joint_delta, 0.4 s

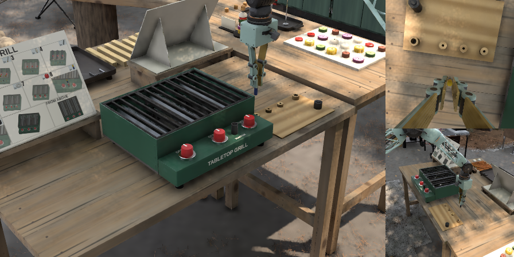R joints 12 52 81 0 47 -12, 927 -199 92, 0 0 -100, 0 100 0, 13. Torso joints 148. Base. Camera -402 1243 1043, 66 -55 -51, -65 -76 -2

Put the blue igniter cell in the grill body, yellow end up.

R480439530499536520488 B500500500
